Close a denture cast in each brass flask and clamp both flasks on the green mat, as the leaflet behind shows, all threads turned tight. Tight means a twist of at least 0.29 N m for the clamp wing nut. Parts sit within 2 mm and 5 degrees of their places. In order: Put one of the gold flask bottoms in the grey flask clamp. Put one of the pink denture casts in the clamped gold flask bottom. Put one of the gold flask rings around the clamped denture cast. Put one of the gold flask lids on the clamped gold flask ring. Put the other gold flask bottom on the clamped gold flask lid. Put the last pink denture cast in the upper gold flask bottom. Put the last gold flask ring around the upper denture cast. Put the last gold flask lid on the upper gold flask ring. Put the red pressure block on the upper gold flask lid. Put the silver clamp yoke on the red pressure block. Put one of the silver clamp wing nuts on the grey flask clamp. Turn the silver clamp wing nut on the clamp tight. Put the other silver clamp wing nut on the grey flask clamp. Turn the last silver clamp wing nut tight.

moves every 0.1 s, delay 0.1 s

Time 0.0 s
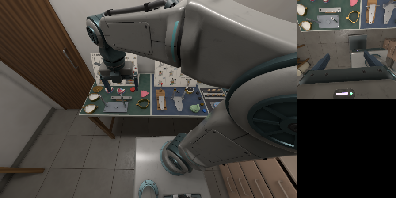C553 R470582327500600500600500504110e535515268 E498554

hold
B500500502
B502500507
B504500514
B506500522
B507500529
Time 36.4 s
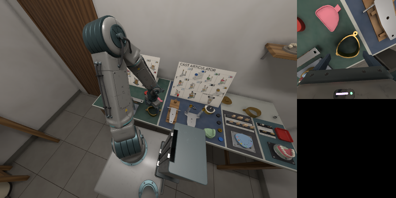C553 R506666353499600500569500427104e469530331 E426554

hold
hold
hold
hold
R503507501
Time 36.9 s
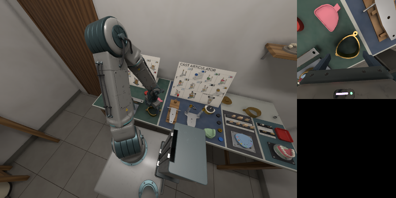C553 R506667354500600500569500428104e469531332 E426554

R506515501
R505520500
R503519500500500499500
R501515500
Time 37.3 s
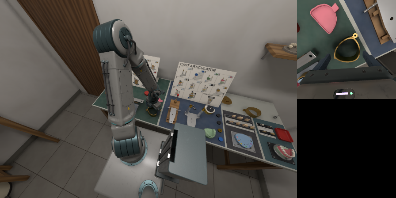C553 R507672354500600500569500427104e473534336 E426554

R500510500
R500505500
hold
hold
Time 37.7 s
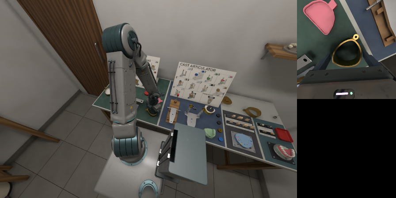C553 R508677354500600500569499427104e476537340 E426554

R500500500500500500460
R500500500500500500460
R500500500500500500460
R500500500500500500490
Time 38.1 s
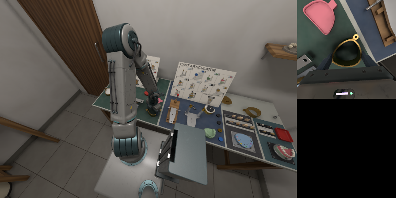C553 R508677354501600500569499427090e476537340 E426554

R500500500500500500490
R500500500500500500490
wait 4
R499486501
R496471503500501500500
R489460507500502500500e464482471
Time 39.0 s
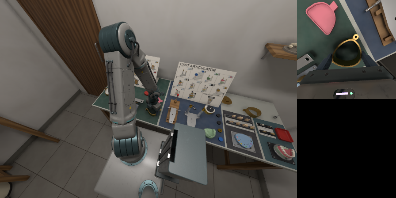C553 R507673354500600500569500427090e474536338 E426554

R481457513500503500500
R471463522500505500500
R464474527500507500500
R460483531500507500500
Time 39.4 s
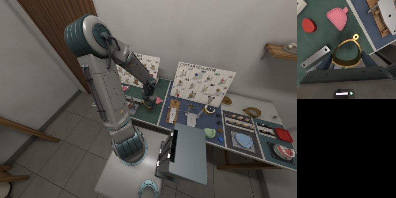C553 R498657361500600500564500423090e460529326 E426554

R458488532500507500500
R457490530500508500500
R455490528500508500500
R453490521500508500500e470509492
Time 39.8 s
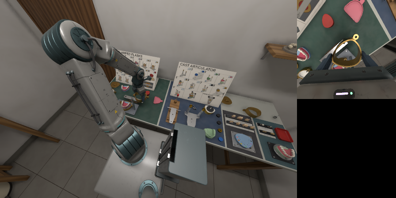C553 R479652374501600499555499416090e446531322 E426554

R451491512500507500500e472506486
R453494494500506500500e479500477
R458498478500505500500e485495471
R466511470501503500500e488497477
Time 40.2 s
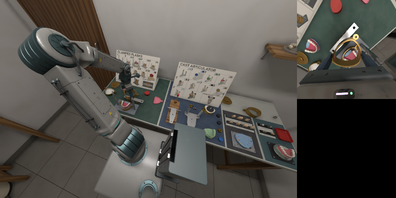C553 R459649376501600499546499411090e435533316 E426554

R474524471500502500500e489502489
R486530482e490509505
R495527493e493511514
R500516499e497507511
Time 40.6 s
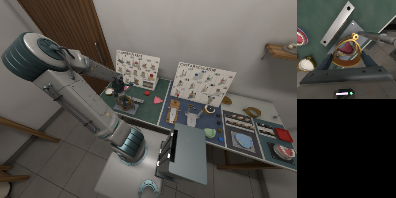C553 R449659366501600499544499410090e429534311 E426554

Re499502504
hold
hold
hold
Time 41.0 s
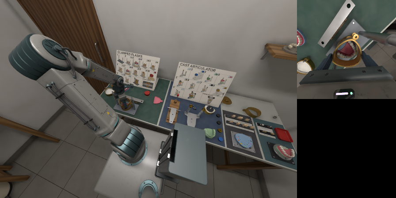C553 R449662366501600499544499410090e428536314 E426554

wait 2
R501500500501500500500
R501502500
R501502500
R500502500
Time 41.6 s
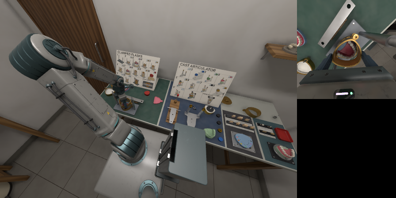C553 R450663366501600500544500410090e429536315 E426554

R500503500
R500503500
R501504500
R500506500
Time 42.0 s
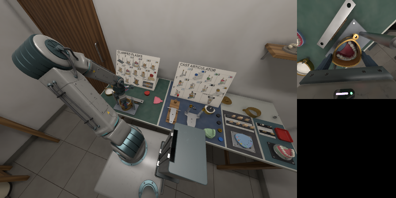C553 R450665366501600500544500410090e428537316 E426554

R500507500
R500506500
hold
hold
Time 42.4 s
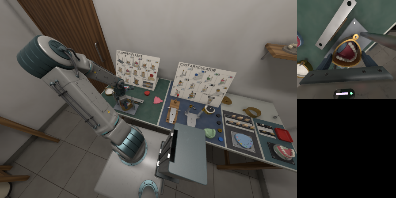C553 R450668366501600500544500410090e428538318 E426554

R500500500
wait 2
R500501500500500500510
R500501500500500500508
hold
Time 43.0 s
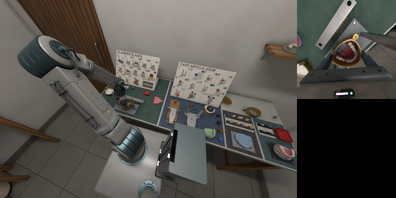C553 R450668366501600500544500410101e428538318 E426554

hold
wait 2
R500491500
R500481500
R499475501
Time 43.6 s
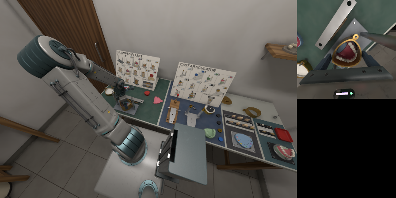C553 R450667366501600500544500410098e428538317 E426554

R497475505500498500500
R490481518500494500500
R483488531500490500460
R478496540500487500460
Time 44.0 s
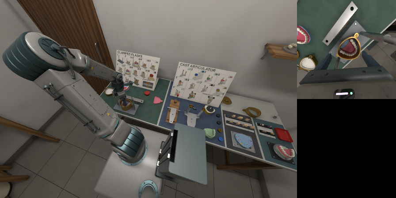C553 R448656370500600501548500412098e429534312 E426554

R476501544500486500460
R475503545500485500488
R474504546500485500500
R474504545500485500500e490526526
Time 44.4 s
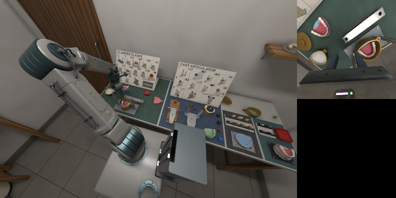C553 R437656388501600500565500424051e425542321 E426554

R475503545500485501500e492527526
R475503545501485501500
R475503546501485501500
R475504545500485500500
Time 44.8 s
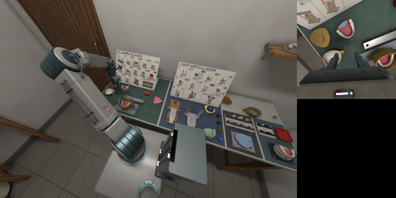C553 R426658408501600500580499440051e421553332 E426554

R475504545500485500500
R477508542501486501500
R480514537501488501500
R487520524501492500500
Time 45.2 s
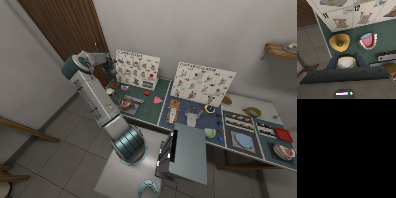C553 R416660426500600499591499459051e422568345 E426554

R494523511
R498515502
R499505500500500501500
hold
